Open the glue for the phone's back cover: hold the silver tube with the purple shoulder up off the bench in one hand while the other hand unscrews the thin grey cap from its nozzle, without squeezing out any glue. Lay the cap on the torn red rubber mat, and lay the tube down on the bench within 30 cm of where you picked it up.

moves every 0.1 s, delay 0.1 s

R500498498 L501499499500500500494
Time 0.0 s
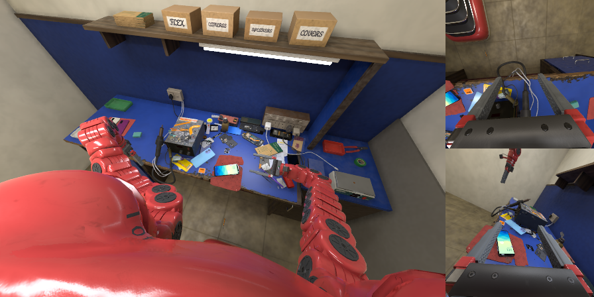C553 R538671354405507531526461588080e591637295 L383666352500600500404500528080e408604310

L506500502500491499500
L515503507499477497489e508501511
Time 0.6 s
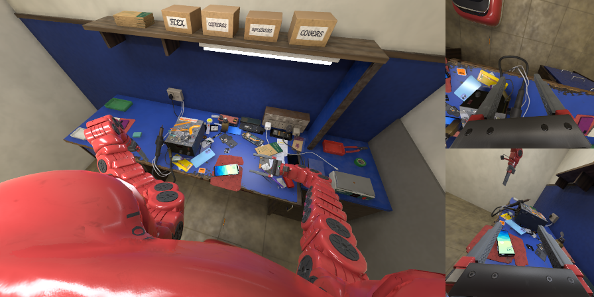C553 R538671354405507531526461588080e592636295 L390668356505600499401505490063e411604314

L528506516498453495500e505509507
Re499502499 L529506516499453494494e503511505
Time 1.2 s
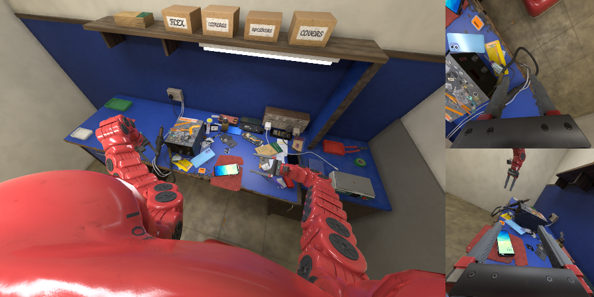C553 R538671355405507531526461588080e592636295 L403672364514599504437512423046e413608317

L529510519498453494500e508514502
Re499501499 L529518522499454494500e514516505
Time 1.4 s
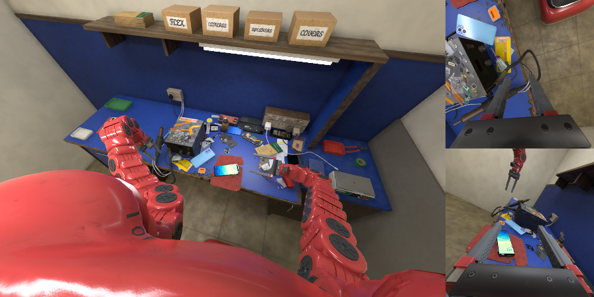C553 R538671354405507531526461588080e592636295 L408673367516599507460512409041e414610317

L528527524499462495500e520518509
L523536523500474497500e524519514
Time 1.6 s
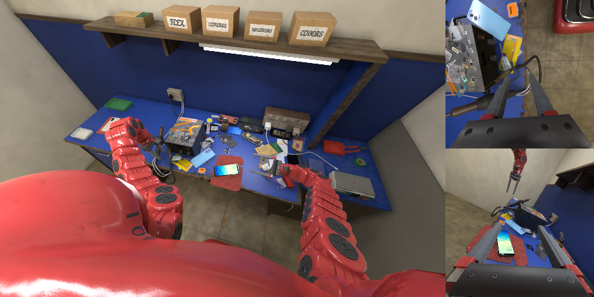C553 R538671355405507531526461588080e592636295 L413676371517598510485512402041e416612317

L518541521500485498500
L513543519
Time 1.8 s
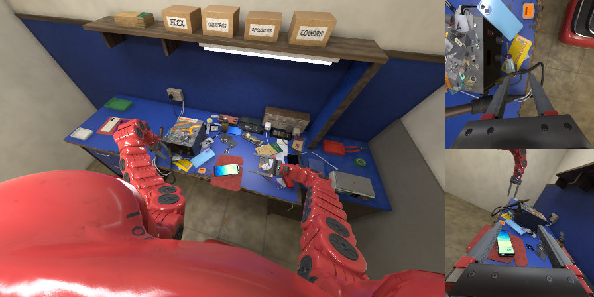C553 R538671355405507531526461588080e592636295 L416682375517598512499512401041e419615319

L510535514
L505521508
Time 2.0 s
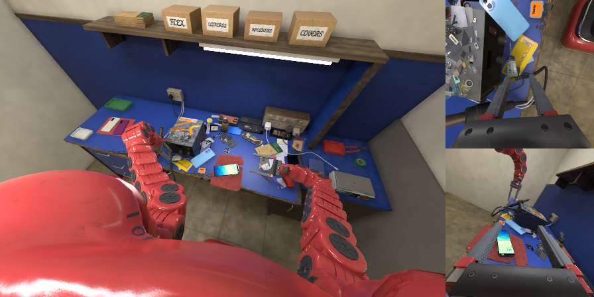C553 R538671354405507531526461588080e592636295 L419691379518598512503511401041e425619325

hold
R499497497
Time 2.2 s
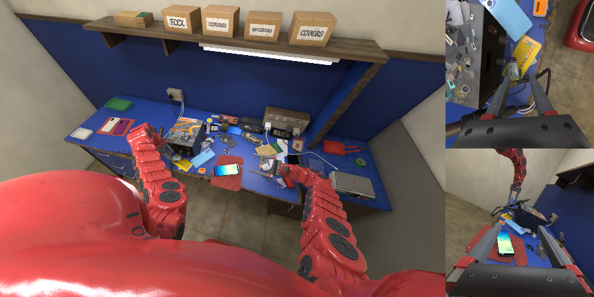C553 R538671354405507531526461588080e592636295 L419693380518598512503512401041e426619325

hold
hold
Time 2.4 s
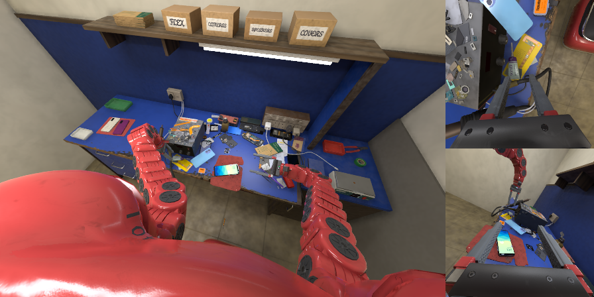C553 R538671354405507531526461588080e592636295 L419694380517598513503512401041e426620325

hold
hold
L501498498
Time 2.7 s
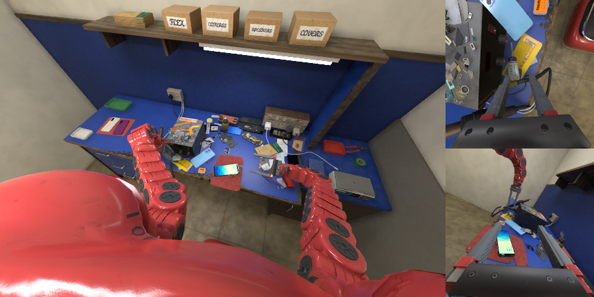C553 R538671354405507531526461588080e592636295 L419694380517598513503512401041e426620325

L501497498
hold
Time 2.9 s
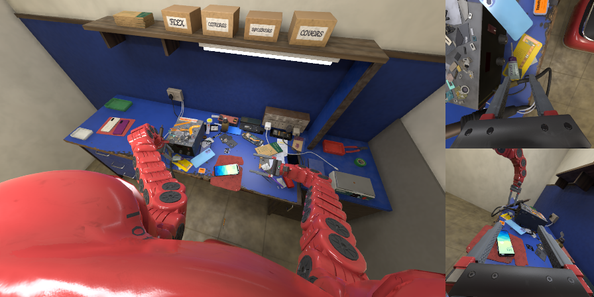C553 R538671354405507531526461588080e591636295 L419694380517598513503512401041e426620325

hold
hold
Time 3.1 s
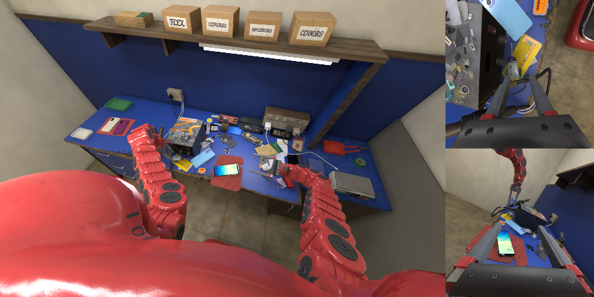C553 R538671354405507531526461588080e591637295 L419693380517598513503512401041e426620325

hold
R500499498 L500498499
R500502498e501502502 Le500502501
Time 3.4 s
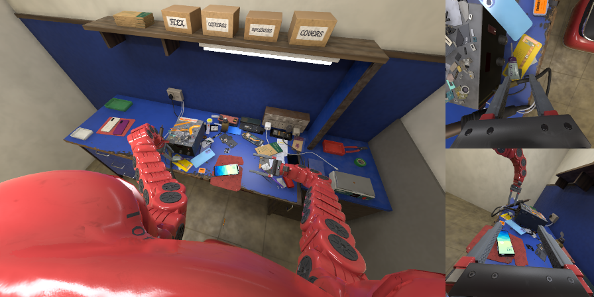C553 R538671354405507531526461588080e591637295 L420693380517598513503512401041e426620325

R499507498e501507501 Le500504501
R499512498e500515500 L500498498e499508500
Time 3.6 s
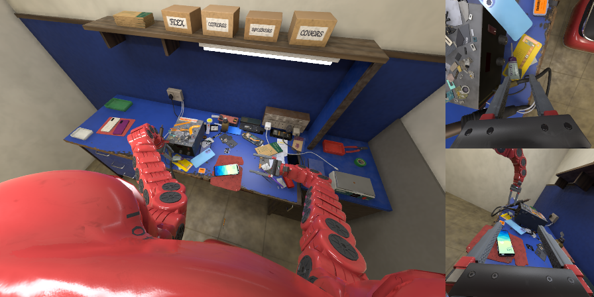C553 R538671354405507531526461588080e591636295 L420693380517598513503512401041e426620325

R500516498e500518501 Le498510500
R500520498e500521501 Le498511500
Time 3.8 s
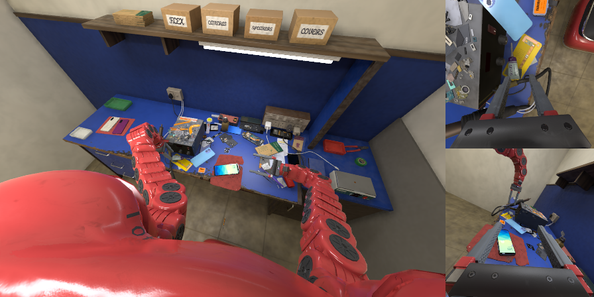C553 R538671354405507531526461588080e591637295 L419691379517598513503512401041e426619324

R499522498e500523501 Le498512501
R499523498e500524501 Le498512502
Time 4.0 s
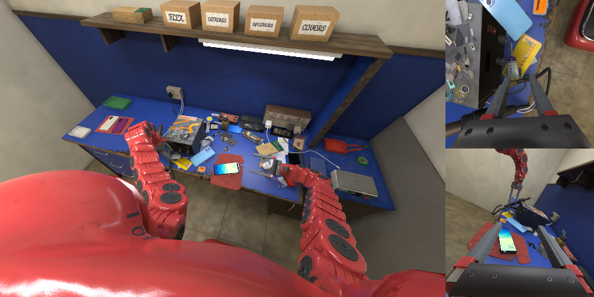C553 R538671354405507531526461588080e591637295 L419688379517598513503513401041e425617324

R500523498e500524501 Le498512503
R500522498e500523501 Le498512503
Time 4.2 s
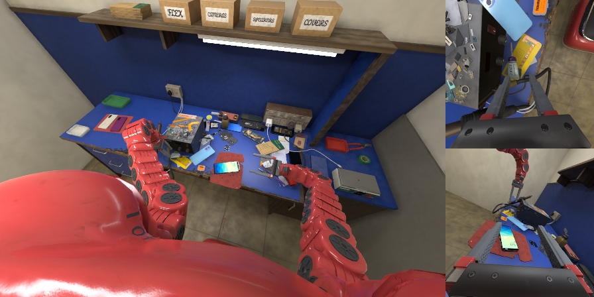C553 R538671354405507531526461588080e591637295 L419683379517598513503512401041e424615324

R500519498e501520502 L500500499e499510503
R500515498e501516501 Le500508503
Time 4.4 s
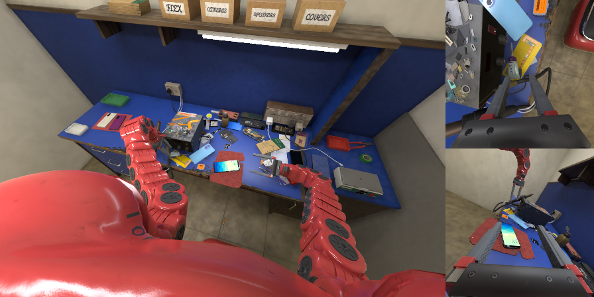C553 R538671354405507531526461588080e591637295 L419679380517598513503513401041e424613324

R500511498e501511501
hold
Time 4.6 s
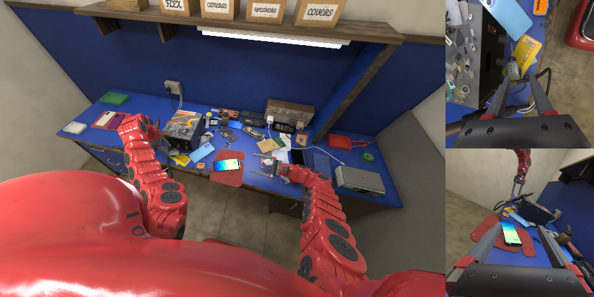C553 R538671354405507531526461588080e591637295 L419676379517598513503512401041e423611324

hold
hold
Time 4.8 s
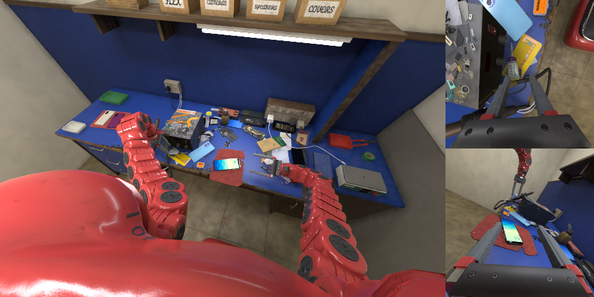C553 R538671354405507531526461588080e591637295 L419674379517598513503512401041e423610324

hold
L502509505499501496500
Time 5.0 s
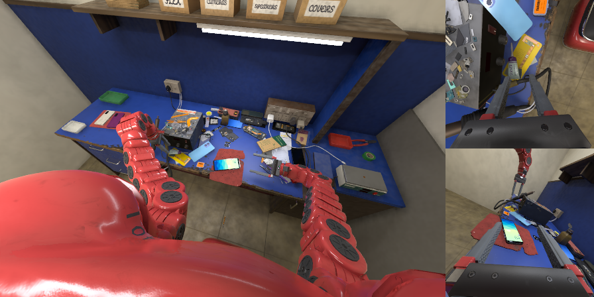C553 R538671354405507531526461588080e592637295 L419674380517598513503512401041e423610324

R499498498 L504520511499501491500
L506529516498501487500
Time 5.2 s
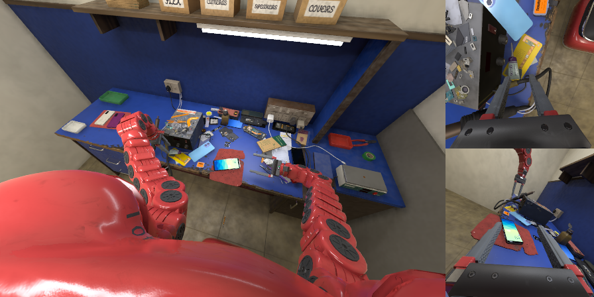C553 R538671355405507531526461588080e592637295 L419676381519597512503512401041e423610325

L508530517499502487500
L509527514499502491500
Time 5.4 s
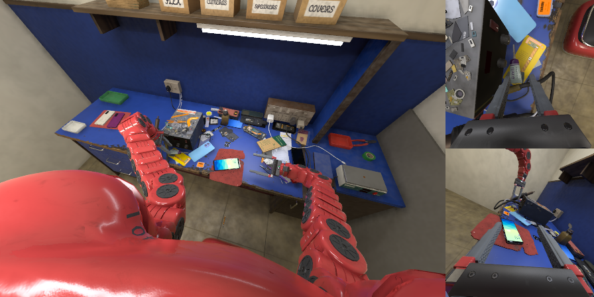C553 R538671355405507531526461588080e591636295 L420681383527596511504510401041e424610330

L509524509500502495500
L509521506
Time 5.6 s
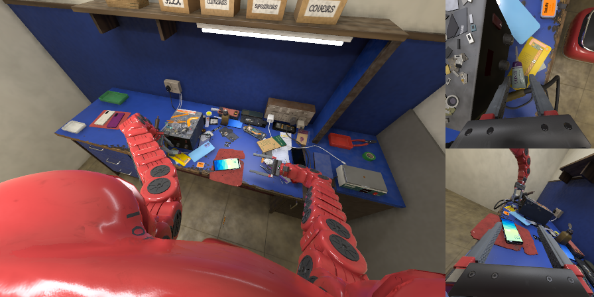C553 R538671354405507531526461588080e592636295 L422686385533594510503509400041e423608336

L508519504
L507517502
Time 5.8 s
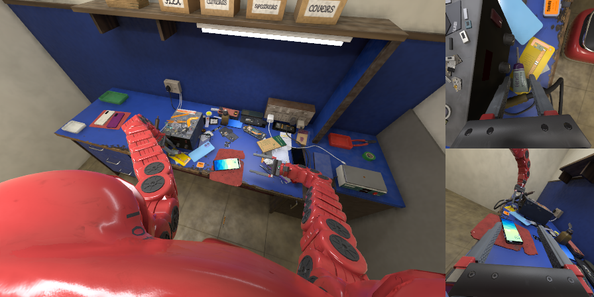C553 R538671354405507531526461588080e592636295 L423689387534594509502509400041e422607339

L505513501
L504510500
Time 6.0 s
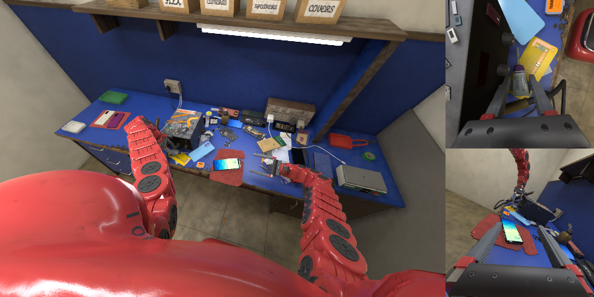C553 R538671354405507531526461588080e591636295 L424692387534594509502509400041e422608340

L504508499
hold
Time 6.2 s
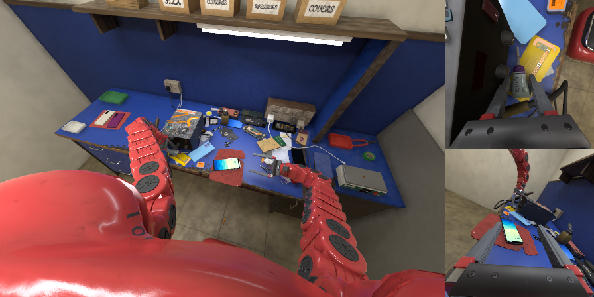C553 R538671354405507531526461588080e591637295 L425694387533594510502509400041e422609340

hold
hold
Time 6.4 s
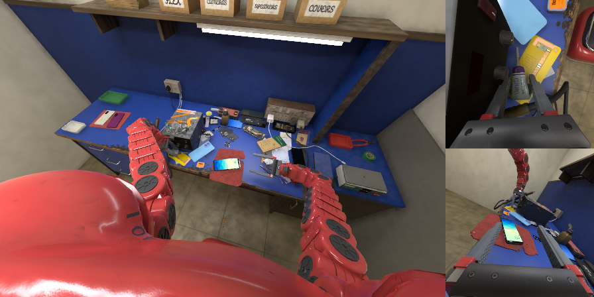C553 R538671354405507531526461588080e591637295 L425695387533594510502509400041e422609340

L501498499500500500497
hold
hold
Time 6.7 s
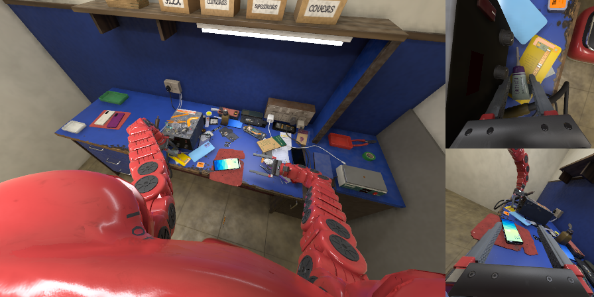C553 R538671354405507531526461588080e591637295 L425696388533594510502510400041e422609340

L501498499500500500497
hold
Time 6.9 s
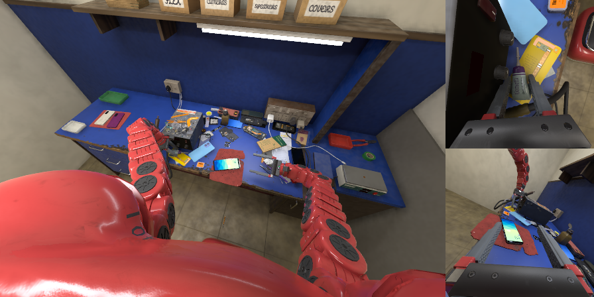C553 R538671354405507531526461588080e591637295 L425696388533594510502509400038e422609340

L500498499501500500497
L500498498
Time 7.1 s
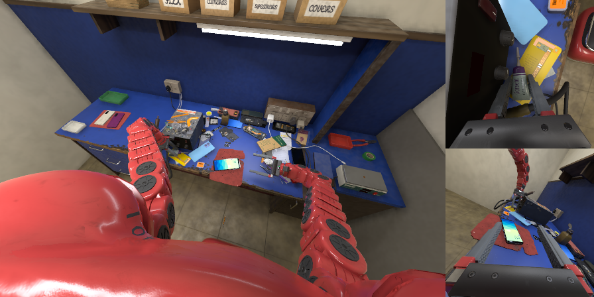C553 R538671354405507531526461588080e592637295 L425696388533594509502509400033e422609340

L500498498500500500497
hold
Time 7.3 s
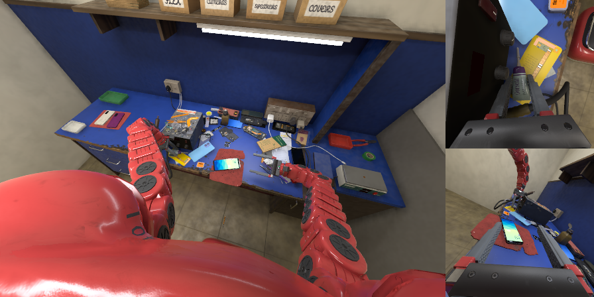C553 R538671354405507531526461588080e592637295 L425695388533594510503510401033e422609340

hold
hold
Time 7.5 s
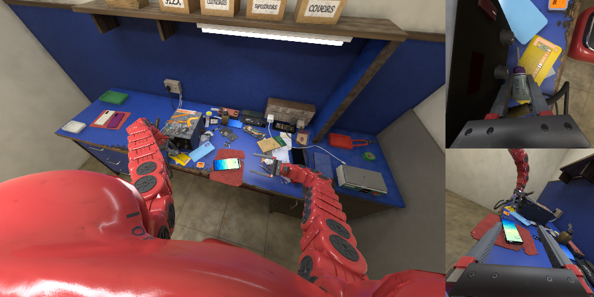C553 R538671354405507531526461588080e591636295 L425696388533594510502509400033e422609340

hold
hold
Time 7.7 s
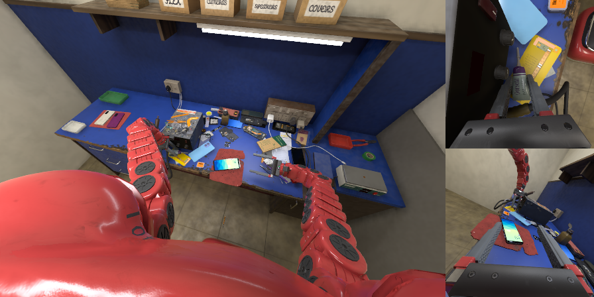C553 R538671354405507531526461588080e592636295 L425696388533594509502509400033e421609340

hold
hold
L501498498
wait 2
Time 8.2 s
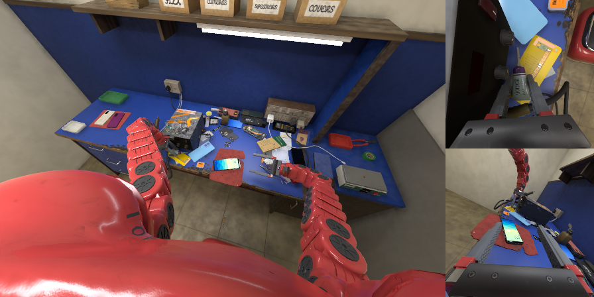C553 R538671354405507531526461588080e592636295 L425696388533594509502509400033e421609340

hold
R495498500495500500470e503482516 L503497494
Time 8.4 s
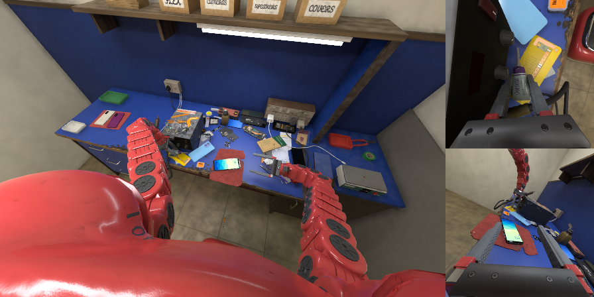C553 R538671354405507531526461588080e591636295 L425696388533594509502509400033e421609340

R490497501491499501500e501474522 L505494491
R486495503487499501500e499473526 L506492488
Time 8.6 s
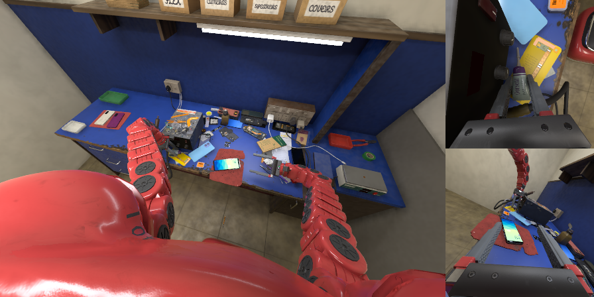C553 R538671355405507531526462589080e592636295 L425696387534594509502509400033e422609340

R484495504484498502460e493481519 L510489485
R481494505482498501466e491485519 L516483482501500500500
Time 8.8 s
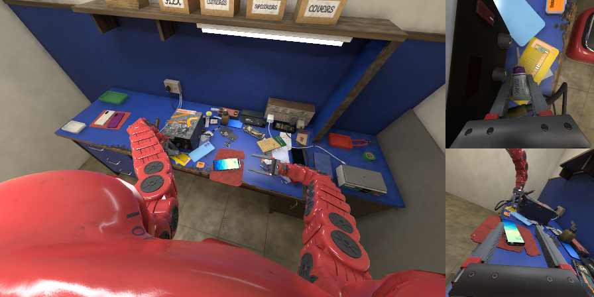C553 R535671356405509530526470592055e592628301 L426694386533594510503510400033e426608339

R480495504481498502500 L520480480
R485495503486498501500 L517483485e523494488
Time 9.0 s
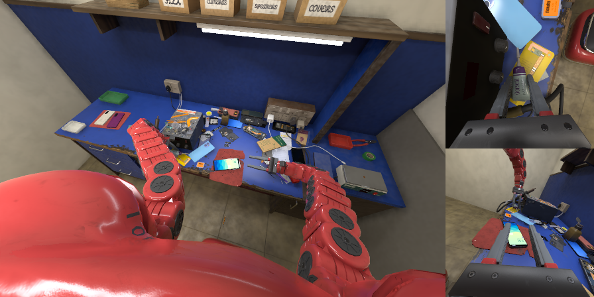C553 R533670356405510528525477594033e591627303 L428693384533594510503510401033e428607338

Le510508489
Le499520489
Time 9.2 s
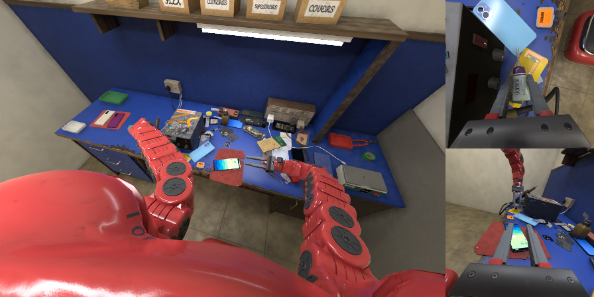C553 R530669357404512526524487596028e589625305 L431690381533594511503511401033e433604336

R499498500 L501500497e493522490
Le490521489
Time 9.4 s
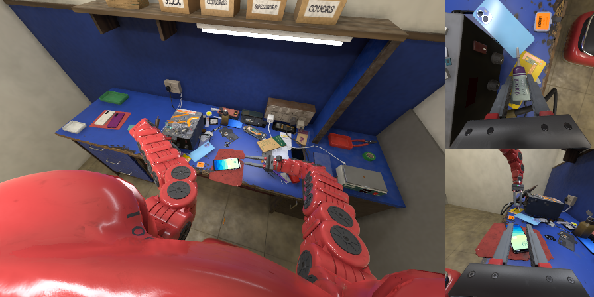C553 R529670357404513525524489597028e589625306 L432689381533594511503511401033e433608333

R500498499 Le487521489
Le486520490
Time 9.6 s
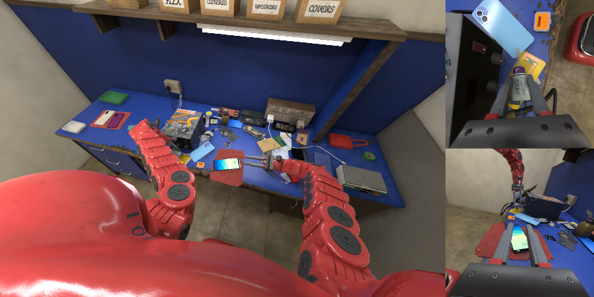C553 R529669358404513525524489597028e589625306 L432689380533594511502510401033e433610332

L501499498e485520489
Le486518491
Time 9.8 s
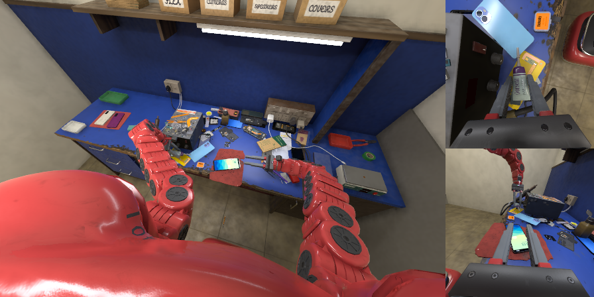C553 R529669358404513525524489597028e589625306 L432689380533594510502510401033e430613330

Le487516494
R500499499499500500494 L501497499501500499500e488513495
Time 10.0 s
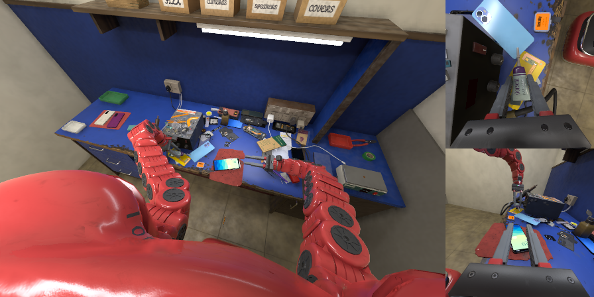C553 R529669358404513525524489597028e589625306 L432689380533594510502510401033e428616328

R495498500495500500500 L503487496506500498500e484512480
R488496502489500501500 L508473493512500497500e476513461
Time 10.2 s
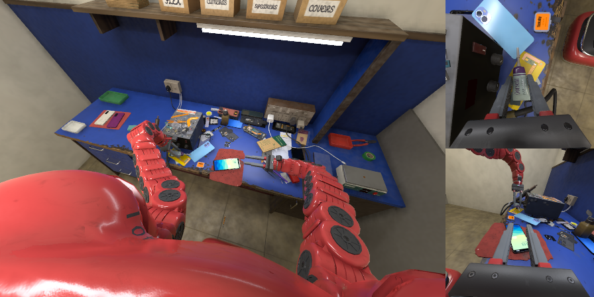C553 R529669358404513525524489597025e589625306 L432689380533594510502510401033e426619327

R481494504483500501500 L513461489519500496500
R477492505479500501500 L516455487525500494500
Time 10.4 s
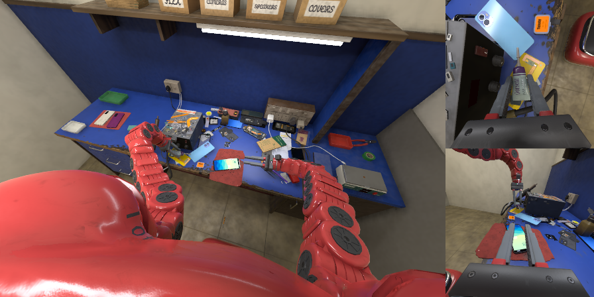C553 R528670358404514525524494597022e588625306 L432686380534593515503515401033e423621321

R474492505477500501500 L519455487530501492500
R472492505476500501500 L521461487534501490500
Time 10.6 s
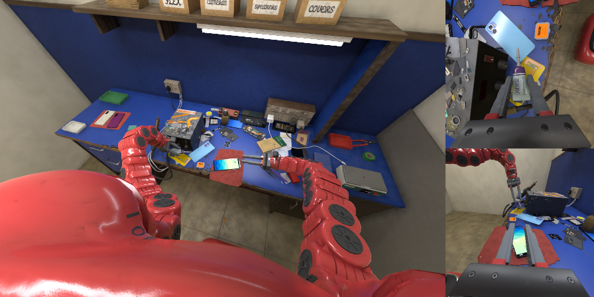C553 R525669359404515523524504597022e586622309 L434679378535590527503527404033e417623311

R471491506475500501500 L522468489538501489500
R469490506474501501500 L522477490541501488500
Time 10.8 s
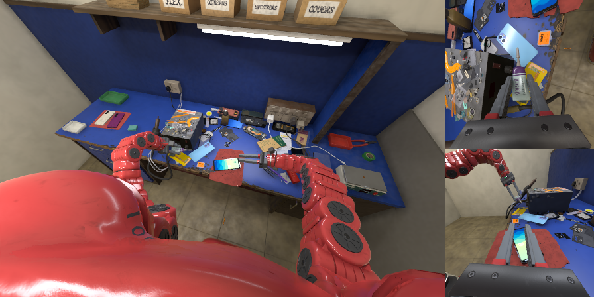C553 R520668360404517521524518596022e584619312 L437673376538583541504543410033e412626299

R468489504473501501500 L521482491542501488500
R466488503473502500500 L518485491543500489500e526557435
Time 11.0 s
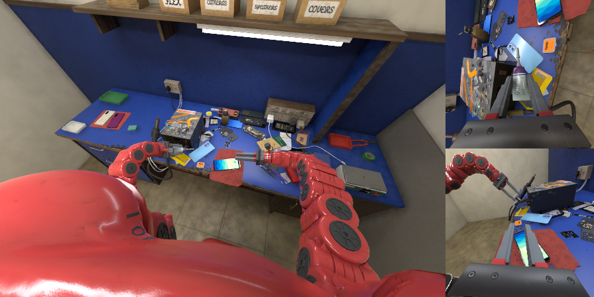C553 R516666362404520518524531592022e580616315 L441669375543570557506561421033e411632287

R466486502473502500500 L516487491543499490500
R466485502474503500500 L513489490543498490500
